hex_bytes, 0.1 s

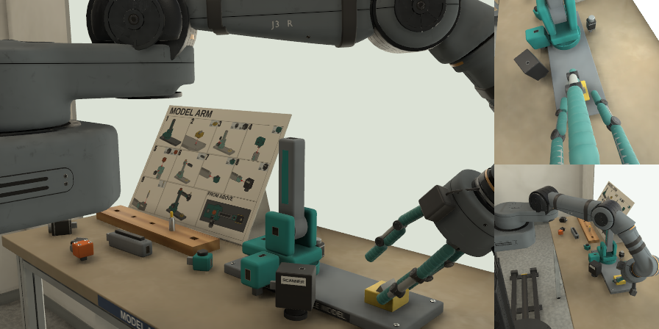R 211 313 746, -48 73 49, 37 -33 87, 67. Base. Camera 373, 0 19 98, 100 1 0

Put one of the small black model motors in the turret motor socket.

82B8347878127F978D7AC800800800
